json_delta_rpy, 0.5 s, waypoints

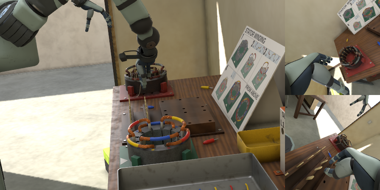R 443 -168 147, -3 0 -100, 21 98 0, 8, tips 13 25 104, 13 54 105, 6 36 62, -8 34 55. L 424 234 298, 1 0 -100, -100 0 -1, 81, tips 13 10 103, 18 -89 104, 3 -89 105, -11 -90 102. Base. Camera -48 -1507 574, 32 89 -31, 92 -37 -10

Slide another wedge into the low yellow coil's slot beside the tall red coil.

{"right": {"position": {"x": 20.0, "y": 47.6, "z": -54.2}, "rotation": {"roll": -0.3, "pitch": -0.5, "yaw": -6.4}, "grip": 0.09, "thumb": {"thumb_x": 0.1, "thumb_y": -0.2, "thumb_z": 0.0}, "index": {"index_x": -0.1, "index_y": 0.3, "index_z": 0.0}, "middle": {"middle_x": -0.1, "middle_y": 0.8, "middle_z": -0.4}, "ring": {"ring_x": 0.0, "ring_y": 0.0, "ring_z": 0.1}}, "left": {"position": {"x": -0.1, "y": -0.5, "z": 0.0}, "rotation": {"roll": -0.2, "pitch": 0.5, "yaw": 0.0}}, "base": {"forward": -0.2, "left": 0.8, "turn_left": 0.1}}
